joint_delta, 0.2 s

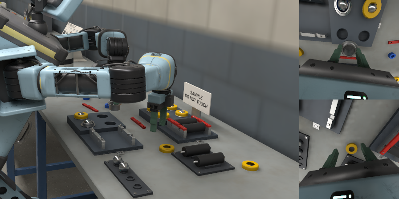R joints 128 43 -97 102 97 -88 100, 514 -215 87, -2 0 -100, 67 74 -1, 70. L joints 126 18 -87 109 98 -92 92, 412 17 115, -1 0 -100, -1 100 0, 43. Torso joints 376. Base. Camera 53 -1456 564, 31 91 -28, 95 -31 6

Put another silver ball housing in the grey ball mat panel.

R480503496449481511446500 L484456489500480516543490 B500500500
